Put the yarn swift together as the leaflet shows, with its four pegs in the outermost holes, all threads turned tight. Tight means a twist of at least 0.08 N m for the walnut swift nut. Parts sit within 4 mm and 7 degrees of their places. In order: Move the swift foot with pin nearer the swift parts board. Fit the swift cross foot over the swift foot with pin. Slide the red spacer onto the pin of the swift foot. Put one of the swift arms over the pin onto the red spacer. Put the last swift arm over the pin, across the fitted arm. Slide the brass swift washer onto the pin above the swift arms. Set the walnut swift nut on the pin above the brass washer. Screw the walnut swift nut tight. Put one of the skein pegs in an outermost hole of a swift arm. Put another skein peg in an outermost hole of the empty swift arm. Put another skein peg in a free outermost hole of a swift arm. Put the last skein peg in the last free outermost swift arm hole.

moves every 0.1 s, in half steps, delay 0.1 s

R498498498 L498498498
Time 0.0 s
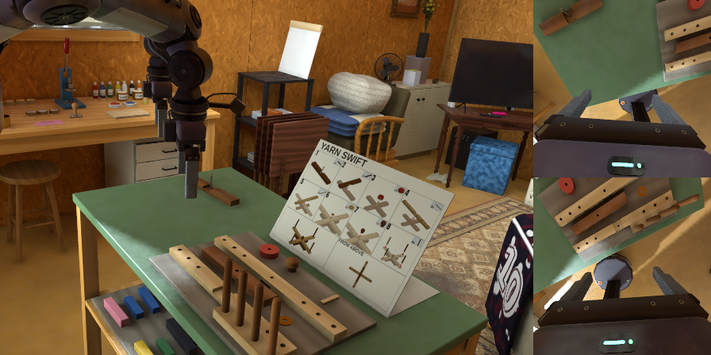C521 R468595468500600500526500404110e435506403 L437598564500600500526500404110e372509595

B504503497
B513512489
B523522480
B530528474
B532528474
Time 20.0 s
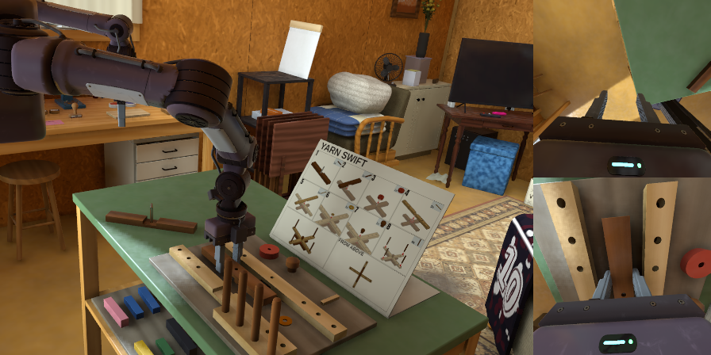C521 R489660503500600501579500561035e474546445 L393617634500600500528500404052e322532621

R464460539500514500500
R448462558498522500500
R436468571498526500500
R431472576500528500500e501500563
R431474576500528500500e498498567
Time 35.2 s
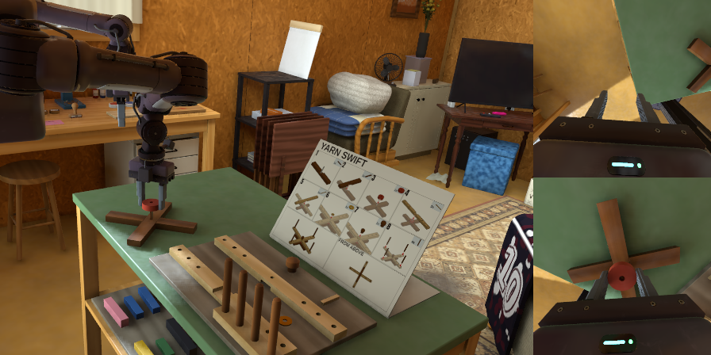C521 R432653559500600500596500473049e460553498 L392617635500600500528500404052e322532621

R500526498
R500518498
R499514496e492502512
R499512496e492502512
R500506498
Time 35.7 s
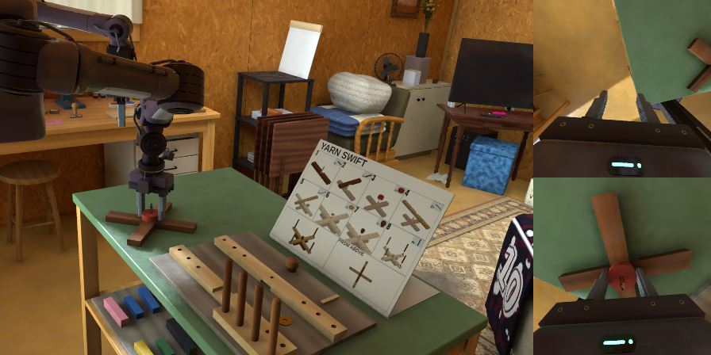C521 R432660559500600500596500473049e458555499 L392617635500600500528500404052e322532621

hold
hold
R500498498
hold
hold
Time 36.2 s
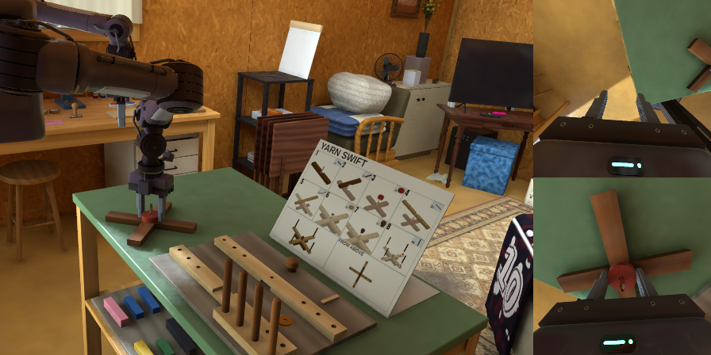C521 R432660559500600500596500473049e458555499 L392617635500600500528500404052e322532621

hold
R499500496500500500518
hold
hold
hold
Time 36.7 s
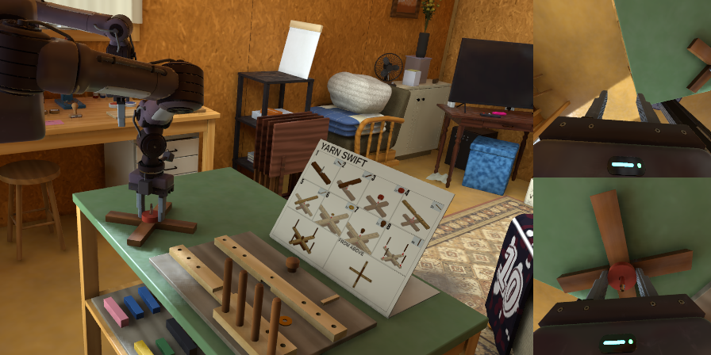C521 R432660559500600500596500473049e458555499 L392617635500600500528500404052e322532621

hold
R500498498
hold
R500488498
R499476496500500500490
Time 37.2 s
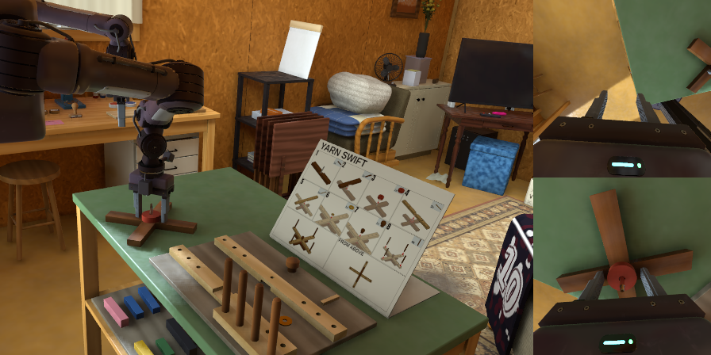C521 R432660559500600500596500473067e458555499 L392617635500600500528500404052e322532621

R507458484500496500500
R519442468500492500500
R533438447500484500500
R544442429500474500500e541452436
R550452420500470500500e539450426
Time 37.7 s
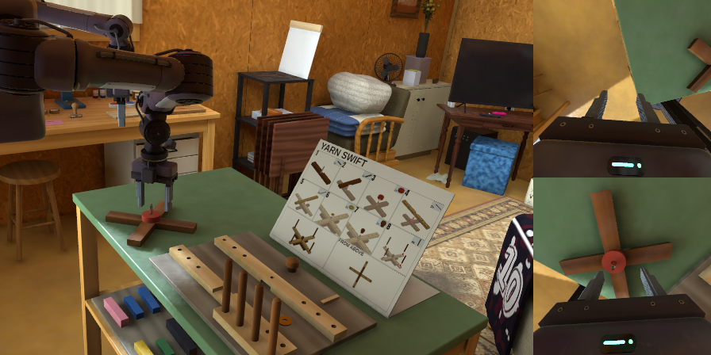C521 R438647551500600500599500483057e467545487 L392617635500600500528500404052e322532621

R555462415498472500500e534460419
R557472412498472500500e527468414
R557478412498470500500e522468409
R558484408498470500500e515476404
R558490408500472500500e507482403
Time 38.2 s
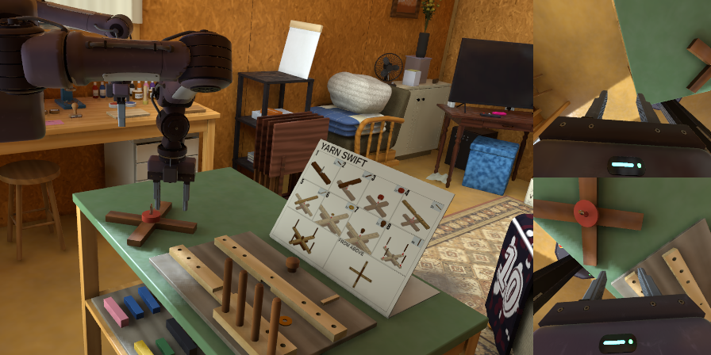C521 R453638527500600500599500512057e474535461 L392617635500600500528500404052e322532621

R559494410500472500500e499484407
R559496410498470500500e494488410
R561504410498470500500e488494415
R559512410500472500500e483508418
R557524412500472498500e480526424
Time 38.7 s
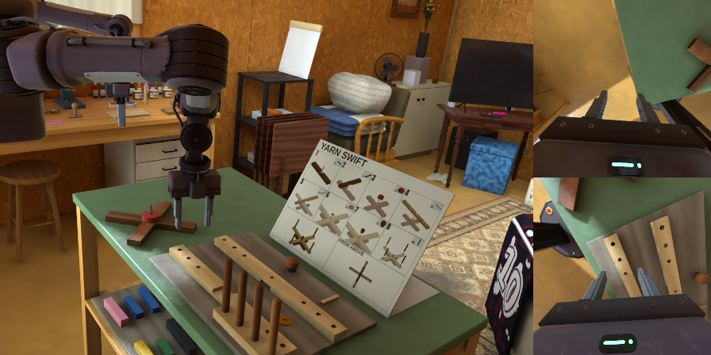C521 R470637502499600500592500539057e471533434 L392616634500600500528500404052e322532621

R553536415500470498500e480528437
R545542427500474500500e483532452
R536544442500480500500
R520540464500488498500
R508528486500496498500
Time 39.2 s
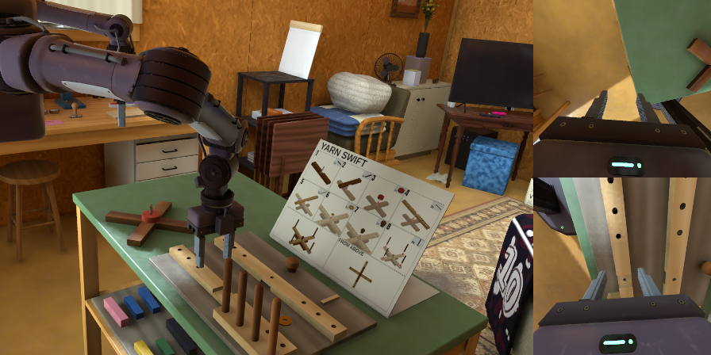C521 R483648482500600500581500559057e467540421 L393616634500600500528500404052e322532621

R500516498
hold
hold
hold
hold
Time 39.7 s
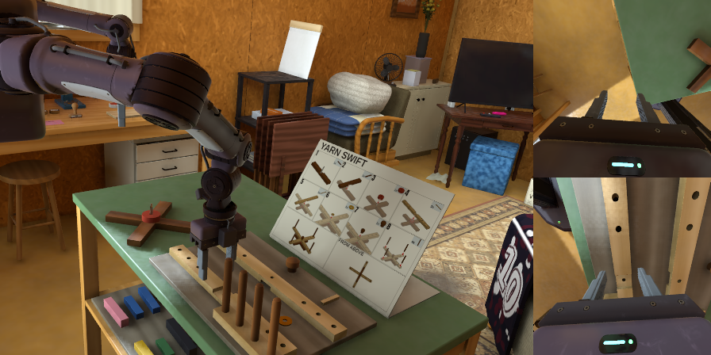C521 R483651482500600500580500560057e467541422 L392616634500600500528500404052e322532621

hold
hold
R498498500
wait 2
R500510498
R502524500500498500500
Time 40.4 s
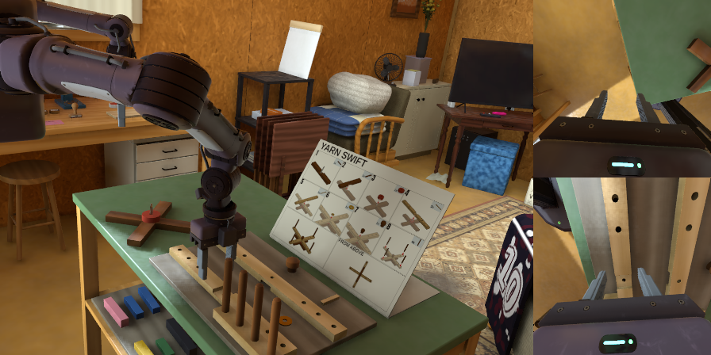C521 R484652482500600500580500560057e467541422 L392616634500600500528500404052e322532621

R500534498
R500538498e505526513
R498532498e501528508
R500522498e501518506
R500510498e504504509
